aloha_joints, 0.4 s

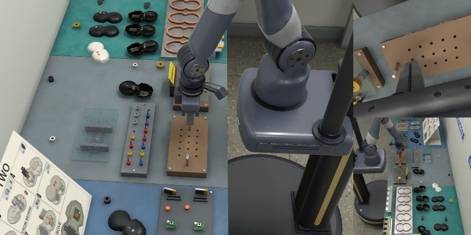R joints -19 30 125 0 24 20, 315 89 870, 0 0 -100, 2 100 0, 2. Torso joints 528. Base. Camera 313 1020 1902, 3 -67 -74, -100 -5 0
[-0.335, 0.528, 2.189, -0.002, 0.420, 0.354, 0.02, 0.528, 0.000, 0.000, 0.000]

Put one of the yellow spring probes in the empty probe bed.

[-0.337, 0.552, 2.188, -0.002, 0.397, 0.355, 0.00, 0.528, 0.000, 0.000, 0.000]
